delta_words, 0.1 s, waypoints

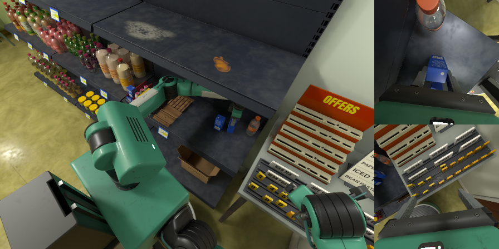R 341 544 108, 35 91 23, 54 0 -84, 110. L 280 811 628, 0 100 0, -33 0 -94, 48. Base. Camera 916, 1 81 59, 100 -2 0

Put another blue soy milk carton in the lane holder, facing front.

R right 0 tipleft 1 L up 60 tipaway 0 close 3 B500500500
